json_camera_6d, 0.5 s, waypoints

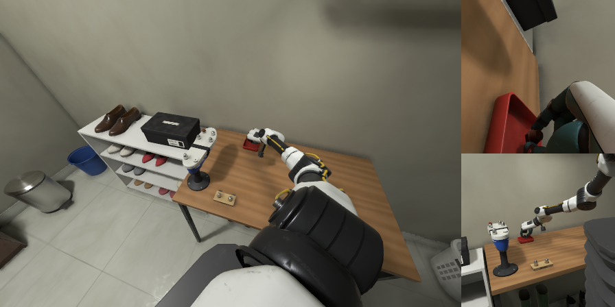R 134 -77 980, 2 20 98, -84 -53 13, 4, tips 15 33 124, 16 60 125, 7 45 63, -10 43 56, -22 42 51. Base. Head -47 45. Camera 687, 1 -69 -72
{"arm": {"position": [0.134, -0.077, 0.980], "rotation": [-0.543, 0.825, -0.158, -0.839, -0.529, 0.126], "gripper": 0.004, "thumb": [0.015, 0.033, 0.124], "index": [0.016, 0.060, 0.125], "middle": [0.007, 0.045, 0.063], "ring": [-0.010, 0.043, 0.056], "little": [-0.022, 0.042, 0.051]}, "base": [0.000, 0.000, 0.000], "head": [-0.819, 0.787]}

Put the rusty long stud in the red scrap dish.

{"arm": {"position": [0.133, -0.067, 0.991], "rotation": [-0.543, 0.825, -0.157, -0.839, -0.529, 0.126], "gripper": 0.007, "thumb": [0.015, 0.030, 0.124], "index": [0.015, 0.064, 0.125], "middle": [0.006, 0.045, 0.063], "ring": [-0.010, 0.042, 0.056], "little": [-0.022, 0.042, 0.051]}, "base": [0.000, 0.000, 0.000], "head": [-0.817, 0.787]}
